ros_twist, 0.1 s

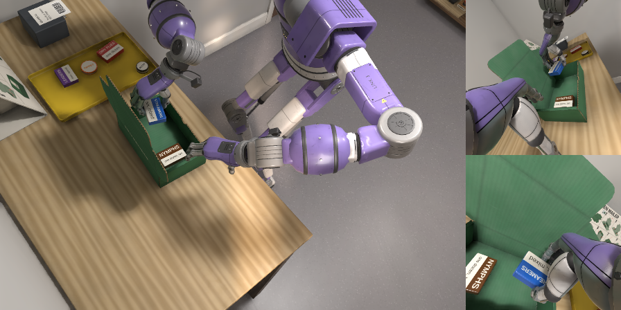R 504 52 122, 0 0 -100, 100 -8 0, 47, tips 15 15 124, 21 77 125, 4 77 125, -13 77 121. L 430 291 154, 11 -13 -99, -65 74 -17, 96, tips 15 13 123, 21 -102 125, 4 -107 125, -13 -107 122. Base. Camera 758 765 1201, -32 -39 -87, -88 45 13

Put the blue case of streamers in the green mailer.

right_twist: {linear: {x: -0.027, y: 0.232, z: -0.008}, angular: {x: 0.02, y: 0.00, z: 0.52}}
right_gripper: {position: 0.032}
right_thumb: {thumb_x: 0.000, thumb_y: 0.000, thumb_z: 0.000}
right_index: {index_x: 0.000, index_y: 0.000, index_z: 0.000}
right_middle: {middle_x: 0.000, middle_y: 0.000, middle_z: 0.000}
right_ring: {ring_x: 0.000, ring_y: 0.000, ring_z: 0.000}
left_twist: {linear: {x: 0.000, y: 0.000, z: 0.000}, angular: {x: 0.00, y: 0.00, z: 0.00}}
left_gripper: {position: 0.096}
left_thumb: {thumb_x: 0.000, thumb_y: 0.000, thumb_z: 0.000}
left_index: {index_x: 0.000, index_y: 0.000, index_z: 0.000}
left_middle: {middle_x: 0.000, middle_y: 0.000, middle_z: 0.000}
left_ring: {ring_x: 0.000, ring_y: 0.000, ring_z: 0.000}
cmd_vel: {linear: {x: 0.000, y: 0.000}, angular: {z: 0.00}}
